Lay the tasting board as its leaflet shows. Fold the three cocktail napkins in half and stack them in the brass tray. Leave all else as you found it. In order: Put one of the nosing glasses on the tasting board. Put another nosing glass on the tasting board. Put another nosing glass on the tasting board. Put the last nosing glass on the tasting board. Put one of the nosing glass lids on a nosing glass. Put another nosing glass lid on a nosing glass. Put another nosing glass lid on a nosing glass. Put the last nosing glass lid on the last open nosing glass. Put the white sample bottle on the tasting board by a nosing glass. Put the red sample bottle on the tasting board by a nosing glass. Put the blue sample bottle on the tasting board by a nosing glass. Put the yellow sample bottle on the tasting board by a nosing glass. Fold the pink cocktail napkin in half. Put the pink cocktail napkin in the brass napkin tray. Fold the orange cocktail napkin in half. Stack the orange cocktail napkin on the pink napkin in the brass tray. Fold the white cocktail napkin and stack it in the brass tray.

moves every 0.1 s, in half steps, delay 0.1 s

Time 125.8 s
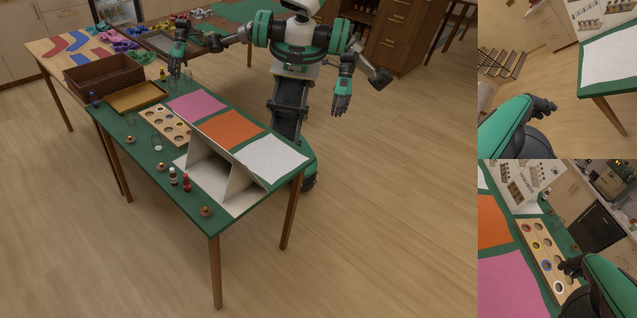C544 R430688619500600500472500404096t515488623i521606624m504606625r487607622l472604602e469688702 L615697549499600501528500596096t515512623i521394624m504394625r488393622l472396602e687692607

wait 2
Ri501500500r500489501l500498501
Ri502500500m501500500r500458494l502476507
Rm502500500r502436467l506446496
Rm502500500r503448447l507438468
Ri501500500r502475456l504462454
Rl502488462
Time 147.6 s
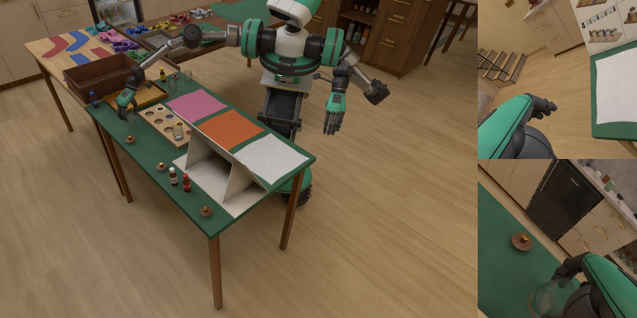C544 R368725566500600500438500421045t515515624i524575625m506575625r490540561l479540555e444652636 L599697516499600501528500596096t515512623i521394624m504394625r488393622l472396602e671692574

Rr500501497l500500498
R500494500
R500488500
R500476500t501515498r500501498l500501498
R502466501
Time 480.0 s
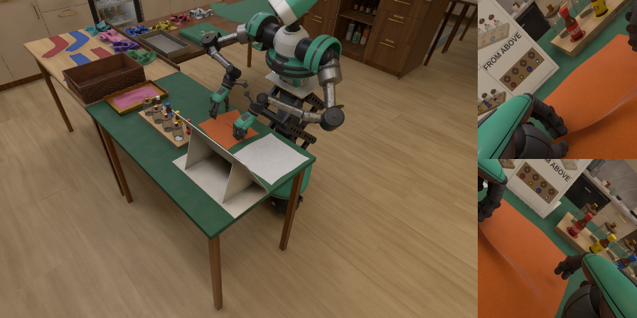C544 R479731583497600498430497429079t515500624i524594626m506594625r490540566l479539559e464681681 L506737542499600500584501554007t515465624i524444625m506442625r490460565l479460558e609702533

R488520492
R495516497
R498510499500500500500
hold
hold
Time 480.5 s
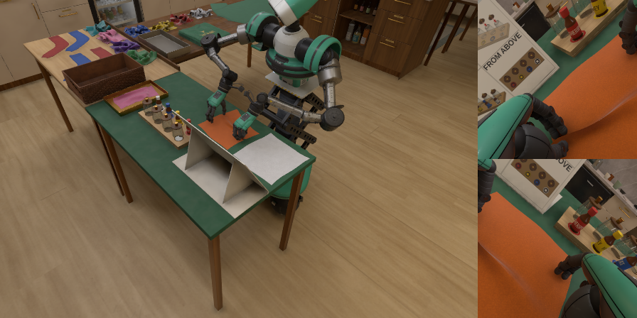C544 R476735582499600500429499430079t515500624i524594626m506594625r490540566l479539559e464682680 L506737542499600500584501554007t515465624i524444625m506442625r490460565l479460558e609702533

hold
R500502500
R500506500
R500508500
R500512500
Rt501501500
R501510503
Rm500501501
hold
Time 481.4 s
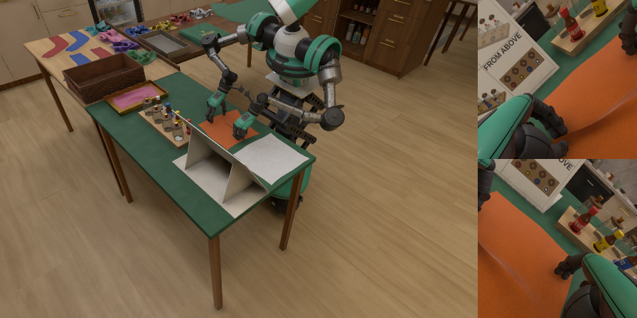C544 R476736582499600499429499430080t514499624i524594626m506594625r490540566l479539559e464682680 L506737542499600500584501554007t515465624i524444625m506442625r490460565l479460558e609702533

Rt501502501
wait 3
R500510500t501502500i500499500m500498500
Rt501507500i500493500m500492500
R500508500501500498500t501511500i500489500m500488500
Rt501513500i500489500m500488500
R501510503t500499500i500489500m501500500
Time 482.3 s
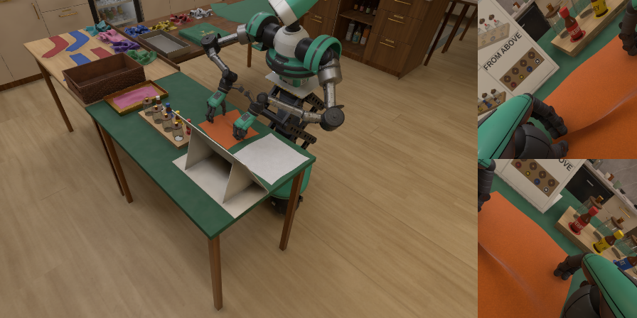C544 R476735582499600499429499430069t515504624i524585626m506591625r490540566l479539559e464682680 L506737542499600500584501554007t515465624i524444625m506442625r490460565l479460558e609702533

Ri500488500m500503500
Rt500501500i500495500m500499500
Rt501516499i499495499m500491499r500500499l500500499
Rt502532496i499487498m500483498r500500497l500500497
Rt503545490i498479496m500478496l501500497
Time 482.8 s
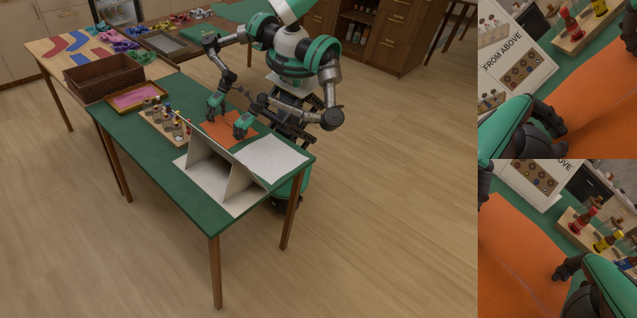C544 R476735582499600499429499430060t515507624i524579625m506585625r490540565l479539559e464682680 L506737542499600500584501554007t515465624i524444625m506442625r490460565l479460558e609702533

Rt504544488i498479495m499481495r500500497
R496508498t503534488i499482495m499483496r500500497l501501498
Rt501513495i499485496m500488497l500500498
R502506501t500504500i499489498m500493500r500500497l500500498
R502508501t499499502i499492499m500497501r500500497l500500498
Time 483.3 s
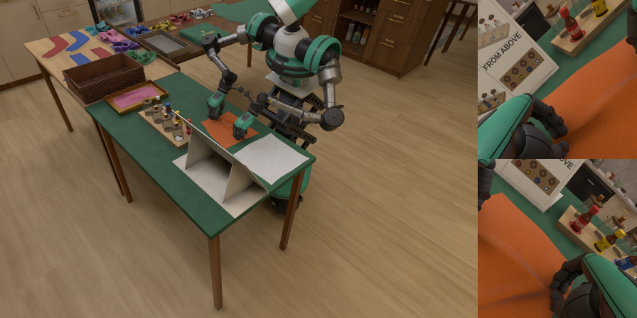C544 R476736582499600499429499430000t517545618i523560623m506561621r491540560l479540555e464682680 L506737542499600500584501554008t515466624i524444625m506442625r490460565l479460558e609702533

Rt499496503i500494500m500499502l500501498
Rt499494503i500495500m500500502r500501498l500501498
Rt499493503i500496500m500501502l500501498
Rt499493502i500497500r499501499l500501499
Rt499493503m500501501r499502500
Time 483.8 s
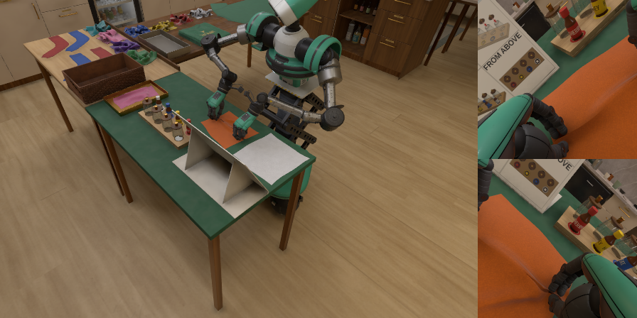C544 R476736582499600499429498430003t517541621i523557624m506561624r490541557l478541552e464682680 L506737542499600500584501554008t515466624i524444625m506442625r490460565l479460558e609702533

Rt499492503i500498501r499501501l500500502
Rt498492503m500501501r500500503l500499503
R505514504r500499503l501499503
Rr500499503l501499503
Rt499498501i501501500m501501500
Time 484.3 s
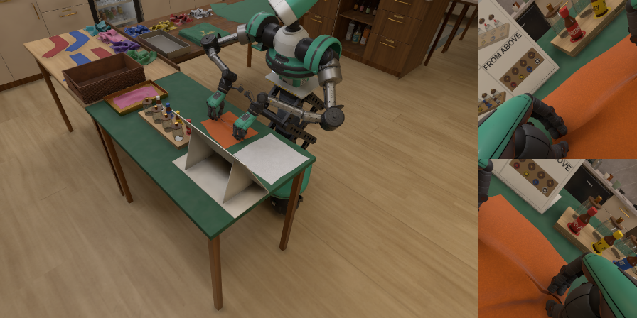C544 R476735581499600498429498430011t516534623i523556625m506562625r490541561l479540555e464682680 L506737542499600500584501554008t515466624i524444625m506442625r490460565l479460558e609702533

R504514502t499492501i501509501m501507501r500500502
R502514501t499484501i501519500m500514500r500500504l500500502
R499514497t499480501i500522500m500516500r500499504
R497514496t499478501i501523500m500515500l500500502
R495512496t500478501i500518500m500511501l500500502
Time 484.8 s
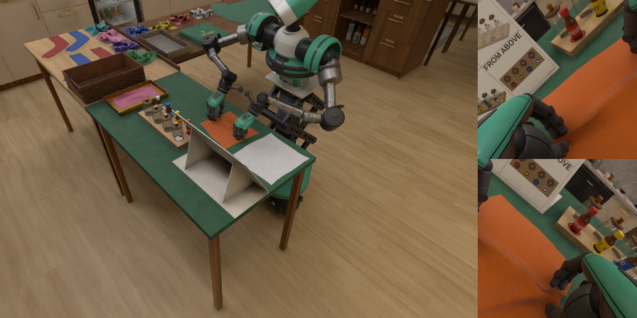C544 R475736581499600499429499430033t515527623i523574625m506576624r490540565l479540558e464682679 L506737542499600500584501554008t515465624i524444625m506442625r490460565l479460558e609702533

R496512498t500478501i500513500m500508501
R496512498t501479501i500509500
R496512498t500480500i500499500m500506501l501499501
R496514498t500482500i500494500
R498512499t500499501i500497501m500501501
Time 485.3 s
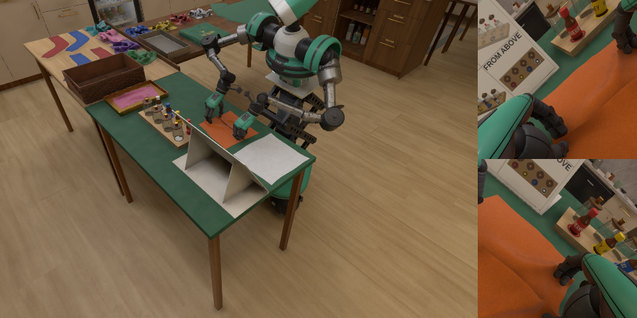C544 R474736579499600499429499430053t515513623i523583625m506580624r490540566l479539560e464682678 L506737542499600500584501554008t515465624i524444625m506442625r490460565l479460558e609702533

R498510499t501517499i500494500m500494499r500501498l500500498
R498510499t502532493i499488499m500487497r500500497
Rt504542487i499482497m500482495l501500497
Rt503530490i499484498m500487497r500500497l501501497
R501508503t500507499m500494500r500500497
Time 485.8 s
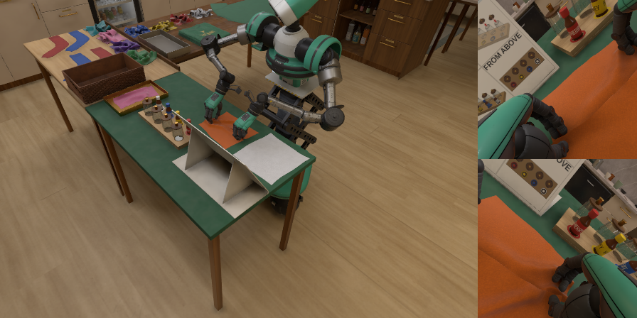C544 R473736578499600499429499430001t518551614i523571624m506564621r490540562l479540556e464682678 L506737542499600500584501554008t515466624i524444625m506442625r490460565l479460558e609702533

Rt498491506i500494500m500500502r500500497l500500498
Rt498487507i500497500m500501502r500500497l500500498
Rt499489505m500501502l500500498
Rt499492504i500498501m500501502r500501497l500501498
Rm500501501r500501499
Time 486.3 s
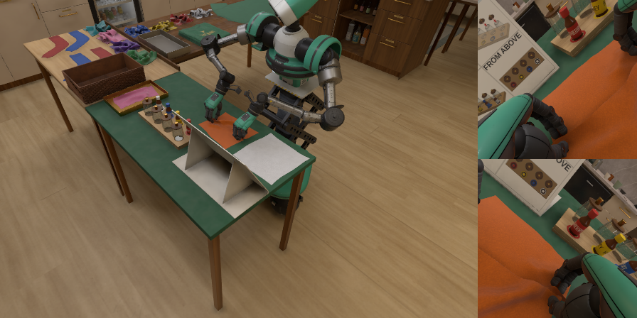C544 R473736579499600499429498430015t516538622i523570624m506564624r490540559l479540553e464682678 L506737542499600500584501554008t515466624i524444625m506442625r490460565l479460558e609702533

Rt500497502i500499501m500501501r500502500
Rt500497501l500500501
R503508504t499489502i501506501m500508502r500500501 L500500500t500509502i501490502m500491502r500500501l500501501
R503504504503498499500t499473503i501518501m500521502r500500502l500500503 L500498500499500502500t500526502i501473502m500475502
R503500504502498501500t500463501i501526500m500527501r500499506l500499503 L502494501498500504500t500536501i501463501m500464501l500500501
R503496504498498504500t500463499i500524499m500527499 L502490501497500505500t500533499i499469499m500468499r500500501
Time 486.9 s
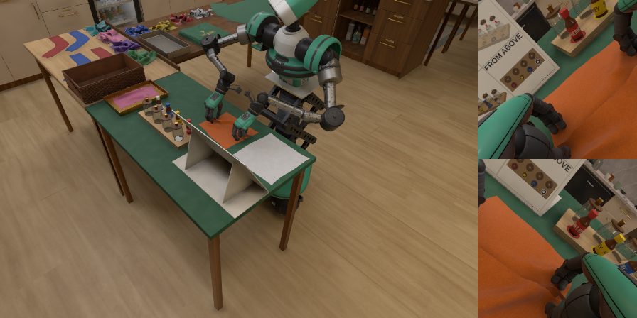C544 R473735579499600499430498429049t515520626i524586627m506583627r490541561l478540555e464682678 L506736542498600499584502554050t515485626i525420627m507420627r490460565l478461559e610702533

R506492505496496505500t500468497i500512499m500517498r500499505l500500502 L505486503495498506500t501525496i499482498m500478497
R508488506495496506500t500481496i500503499m500506499l500500502 L508484506494498508500t500509498i499494498m500493498
R510488507495496506500t500498500 L511488510494500508500t500501499i500498499m500500499
R510490507493498505500t500505501l501499502 L510490511497500507500t500497501m500502501
R510492507493498505500t500507502 L512492512497498507500t500497501m500502501
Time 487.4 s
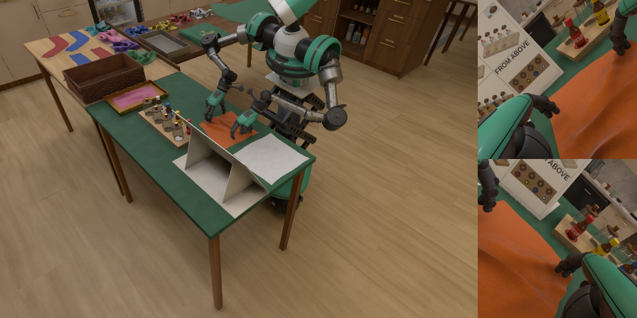C544 R475732580494600494432491427088t515494624i524597625m506597625r490540566l479539559e464682681 L508733544491600495583510554087t515505624i524403625m507402625r490460566l478461559e613702533

R510492507495496506500t500504501 L513492511495498506500
R511494505495496506500 L514494511494498508500
R513494506493496505500t500501500 L514494511494500508500
R510498507493496505500 L513498511497500507500
R510500507495496506500 L511502510497500507500
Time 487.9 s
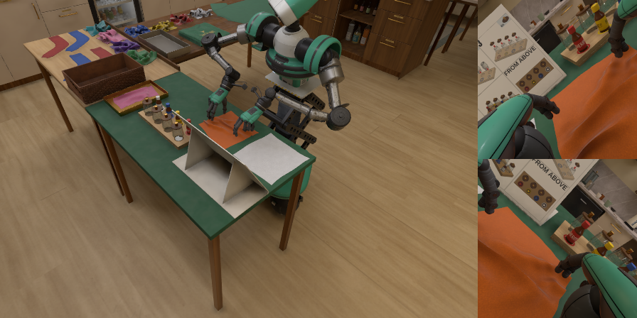C544 R478731582489599488435484426086t515496624i524597625m506597625r490540566l479539559e464682684 L510732546485598490582517554085t515503625i524403625m507403626r490460566l478461559e618702533

R508506506496498505500 L507508508
R507508503496500503500 L506510505496500503500
R504508502 L504510502
R502506501 L502506501
hold
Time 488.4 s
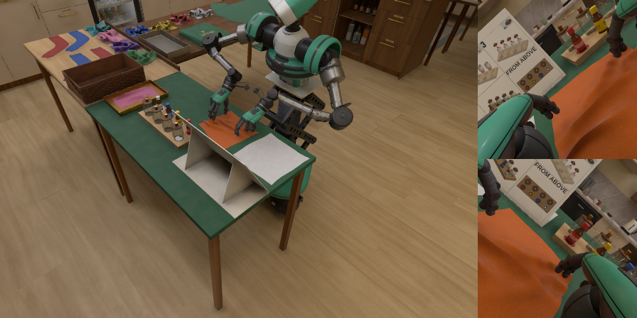C544 R479733582487598486436481426086t515496624i524597625m506597625r490540566l479539559e465683686 L512734547483598488581521554085t515503625i524403625m507403626r490460566l478461559e620702534

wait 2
R500502500 L500500500
L500502500
R500504500 L500504500
R500506500 L499504502
R501506503 L499504502
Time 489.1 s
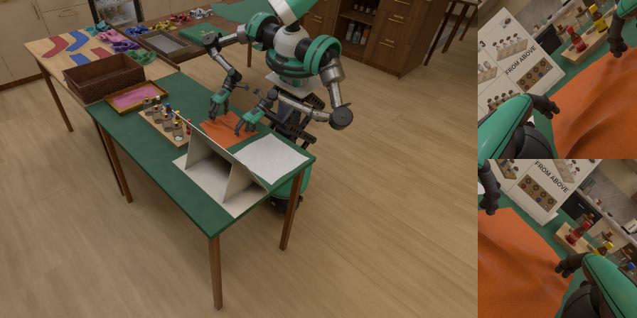C544 R479733582487598486436481426086t515496624i524597625m506597625r490540566l479539559e465683685 L512734547483598488581521554085t515503625i524403625m507403626r490460566l478461559e620703535

R503506504 L503504504
R505506507 L506504505
R509506509 L512504508
R510506511 L514506511
R512508512 L516506512t501505499
